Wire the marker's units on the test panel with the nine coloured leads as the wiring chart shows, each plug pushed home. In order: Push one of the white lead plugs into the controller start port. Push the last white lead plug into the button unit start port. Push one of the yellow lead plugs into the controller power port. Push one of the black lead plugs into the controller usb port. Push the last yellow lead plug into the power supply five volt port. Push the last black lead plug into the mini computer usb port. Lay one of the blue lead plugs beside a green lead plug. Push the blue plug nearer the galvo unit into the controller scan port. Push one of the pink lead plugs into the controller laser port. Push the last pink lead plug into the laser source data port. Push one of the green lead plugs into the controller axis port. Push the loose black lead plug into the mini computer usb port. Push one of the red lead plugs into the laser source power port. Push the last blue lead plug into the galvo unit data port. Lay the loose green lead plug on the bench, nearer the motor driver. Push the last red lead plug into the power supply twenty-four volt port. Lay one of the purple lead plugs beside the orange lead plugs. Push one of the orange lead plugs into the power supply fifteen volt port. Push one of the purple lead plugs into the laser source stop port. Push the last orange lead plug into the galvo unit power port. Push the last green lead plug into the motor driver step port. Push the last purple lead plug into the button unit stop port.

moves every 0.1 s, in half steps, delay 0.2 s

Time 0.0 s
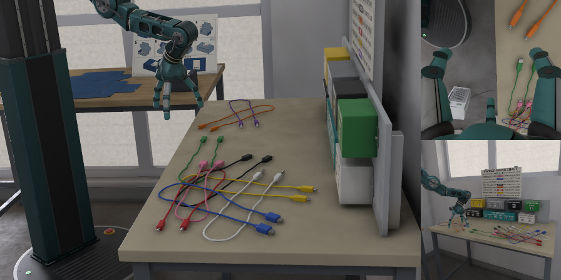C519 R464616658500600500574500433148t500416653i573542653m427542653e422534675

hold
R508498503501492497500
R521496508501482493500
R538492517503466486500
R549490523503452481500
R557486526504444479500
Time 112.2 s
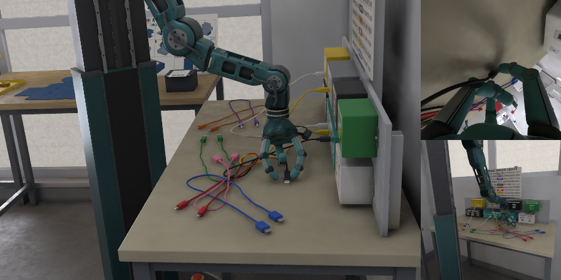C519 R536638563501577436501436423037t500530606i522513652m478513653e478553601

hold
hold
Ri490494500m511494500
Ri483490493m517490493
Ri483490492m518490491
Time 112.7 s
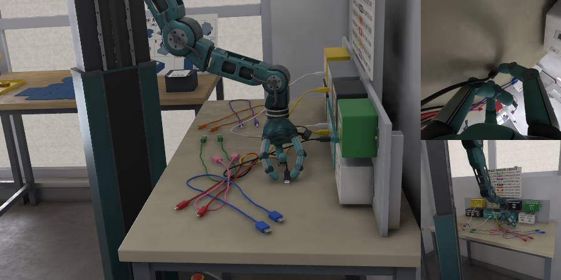C519 R536638563501577436501436423037t500529606i522513653m478513653e478553601

Ri481489488m519489488
Ri482489488m518489488
hold
hold
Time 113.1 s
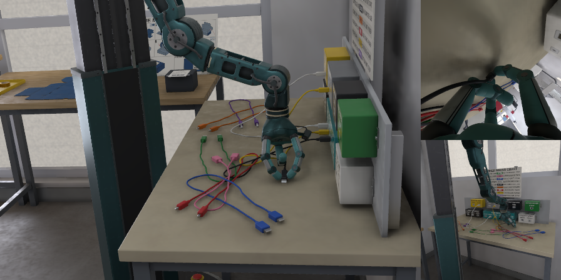C519 R536638563501577436501436423024t500529606i514508651m486508651e478553601

hold
hold
hold
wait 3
R500504500
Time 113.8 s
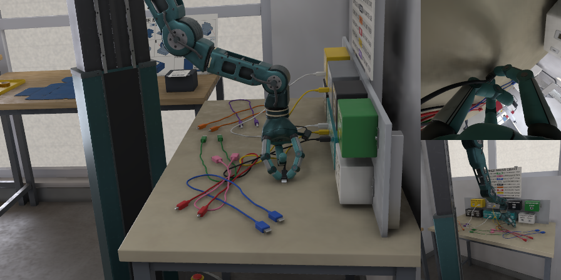C519 R536638563501577436501436423024t500529606i513508650m486508651e478553601

R500508500
R500508500
hold
R499508498
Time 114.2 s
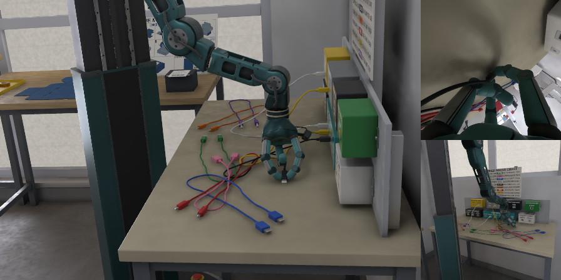C519 R536638563501576436501436424024t500529606i513508650m486508651e479553601

hold
hold
hold
hold
R496502486
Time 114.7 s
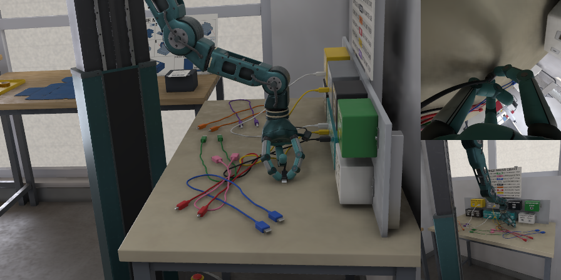C519 R536639563501576435501435424024t500529607i513508650m486508650e479553601

R493496473
R488496455
R485498443
R480498439
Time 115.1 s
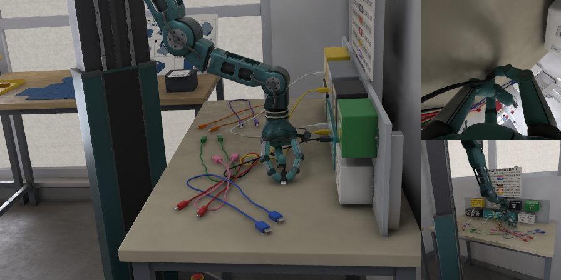C519 R535638558501577436501436423024t500530606i513508650m486508650e478553599

R479500441
R484504452
R491508465500500500500
R495508478
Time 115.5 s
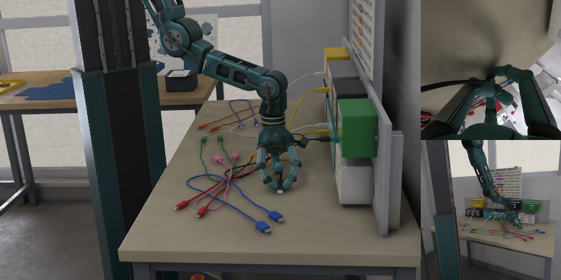C519 R531638546501577436501436423024t500529606i513508650m486508650e478552595

R495508489
hold
R498508494
hold
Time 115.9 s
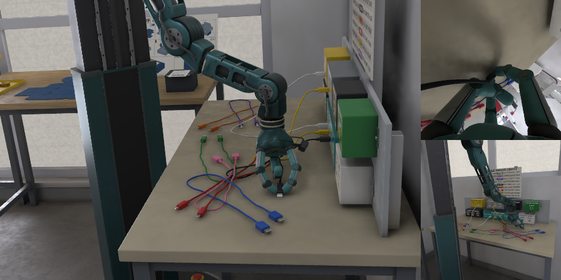C519 R531639543501577436501436423024t500530606i513508650m487508650e479552593

hold
R497508499
R497508499
hold
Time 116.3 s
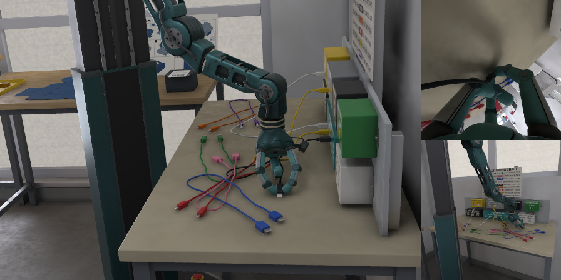C519 R531639543501577436501436423024t500529606i513508650m487508650e479552593

hold
Rt500500499i500500498m500500498
Ri509505498m491505498
Ri509505498
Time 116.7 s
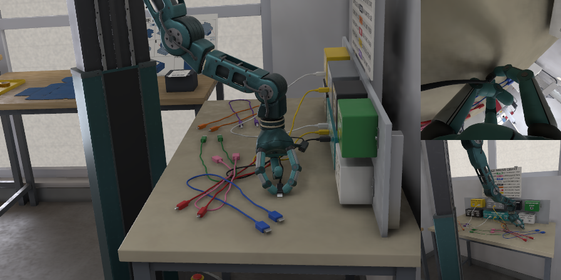C519 R531639543501576436501436424024t500529606i514508649m486508650e479552593

Rt500500501i509505498m491505498
Ri506504502m494504502
Ri502501503m498501503
Ri499499503
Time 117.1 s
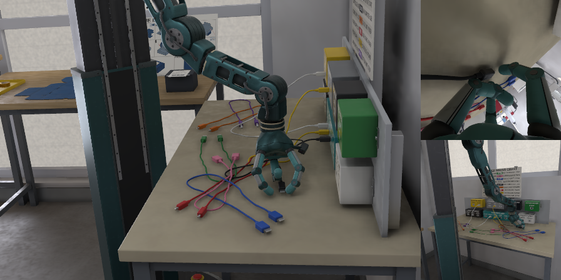C519 R531640542501577436501436423039t500529606i524514648m477513648e479552593

Ri497498502m502499502
hold
hold
hold
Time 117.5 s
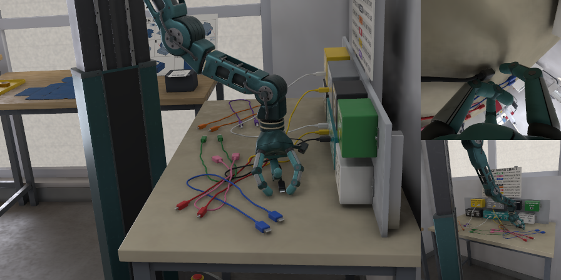C519 R531640543501577436501436423038t500529606i523513651m477513651e479552593

hold
R501500506500498500500
R500498515500496500500
R502498525500492500500i500500501
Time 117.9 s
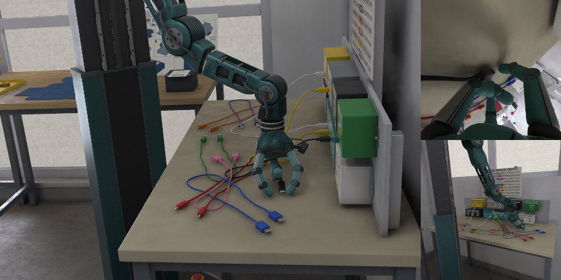C519 R531640543501577436501436423038t500529607i522513651m477513651e479552593

R503498532500490500500m501500501
R501498528500492500500
R500498522500494500500
R500500511500496500500
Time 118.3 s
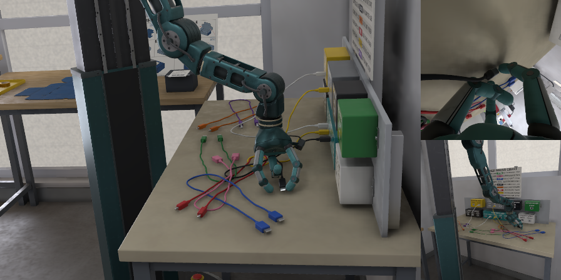C519 R531639549505577436506436423038t500529607i522513652m478513652e476554596

R501500506
hold
hold
hold
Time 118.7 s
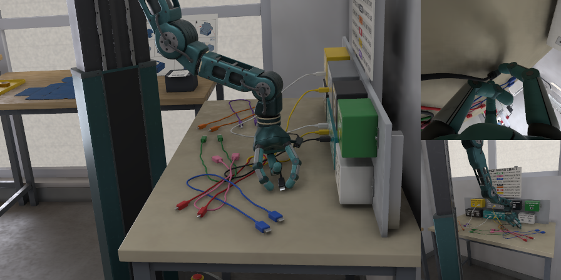C519 R531639551506577436507436423037t500529607i522513652m478513652e474554598

hold
hold
hold
hold
hold
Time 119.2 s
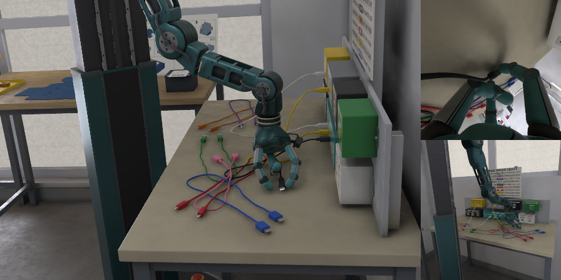C519 R531639551506577436507436423037t500529607i522513652m478513652e474554598

R500500500503498501500
R500498500507496501500
R499498498512494502500
R499496498515492500500
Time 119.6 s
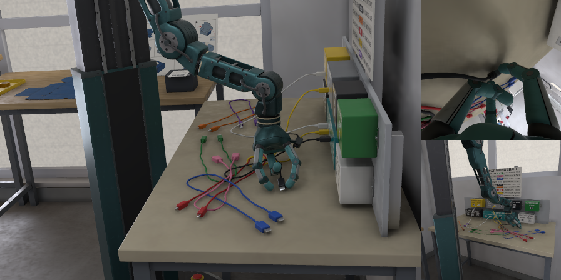C519 R531639551506578437508437423037t500529607i522513652m478513652e475554597

R499496498516492502500
R500496500516494502500
R501498506510496502500
R502500510
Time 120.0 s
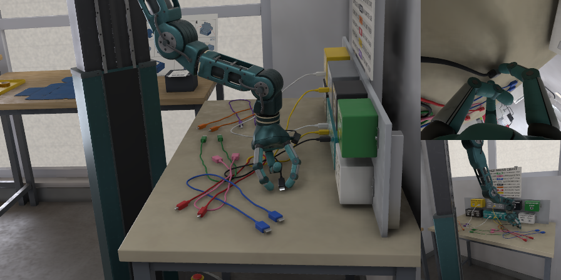C519 R531638551508584446513446417037t500529607i522513652m478513652e475554595

R502500510
R501500506
hold
hold
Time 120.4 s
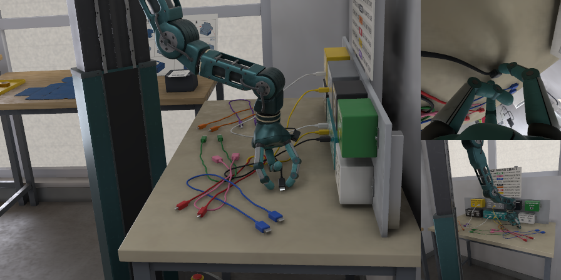C519 R531638552508586449514448416037t500529607i522513652m478513652e475554595

hold
hold
hold
Ri490494501m510494500
Ri484491494m517490494
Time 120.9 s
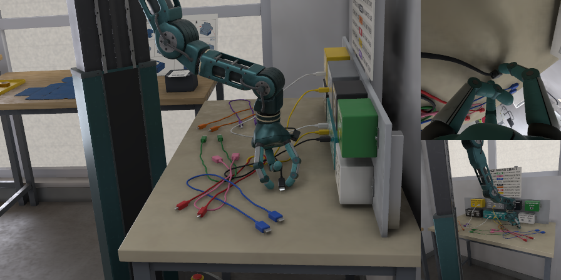C519 R531638553508586449514448416037t500529607i522513652m478513652e475554595

Ri483490492m517490492
Ri481489488m519489488
Ri482489488
Rm518489488
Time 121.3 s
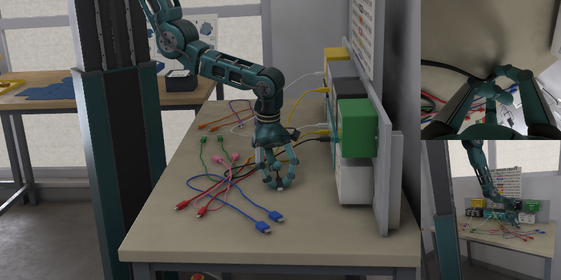C519 R531638553508586449514448416025t500529607i514508651m486508651e475554595

hold
hold
hold
hold
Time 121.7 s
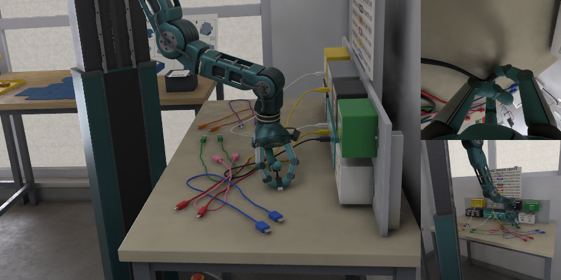C519 R531638553508586449514448416024t500529607i514508650m487508651e475554595

hold
hold
hold
hold
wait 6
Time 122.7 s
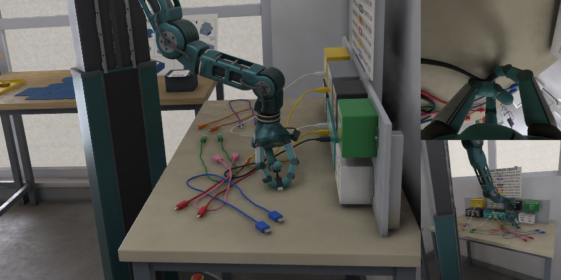C519 R531638553508586449514448416024t500529607i514508650m487508651e475554595

hold
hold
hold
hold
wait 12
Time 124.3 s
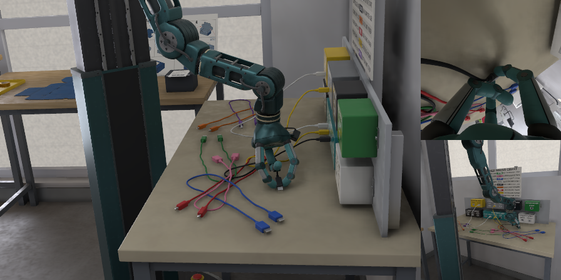C519 R531638553508586449514448416024t500529607i514508650m487508651e475554595

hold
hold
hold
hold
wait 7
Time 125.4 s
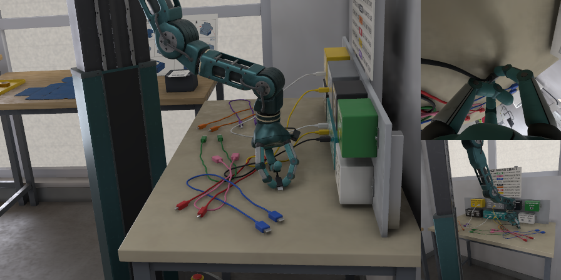C519 R531638553508586449514448416024t500529606i513508650m487508651e475554595

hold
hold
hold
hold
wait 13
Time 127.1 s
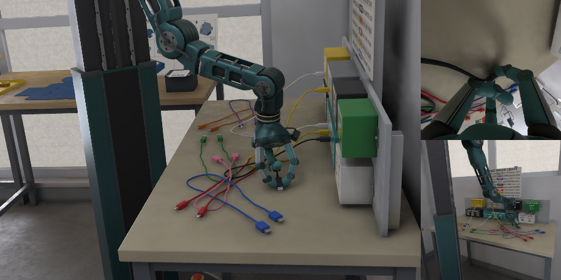C519 R531638553508586449514448416024t500529607i513508650m487508651e475554595

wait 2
Ri490494493m511494493
Ri509505499m491505499
Ri509505498m491505498
Ri509505498m491505498
Ri504502501m496502501
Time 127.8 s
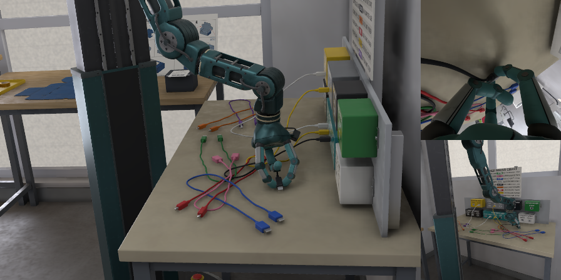C519 R531638553508586449514448416026t500529606i515509650m485508650e475554595

Ri498499503m502499503
Ri494497503m505497503
Ri495497502m505497502
Ri497498501
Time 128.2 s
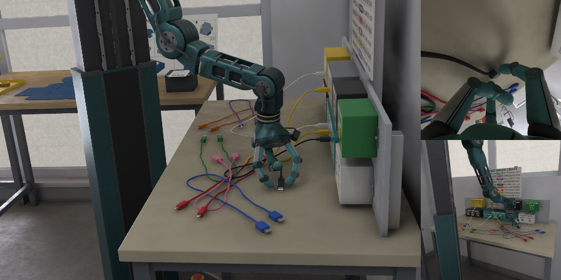C519 R531638553508586449514448416037t500529607i522513650m478513650e475554595

hold
hold
R501498502504504500500
R502498504509508501500
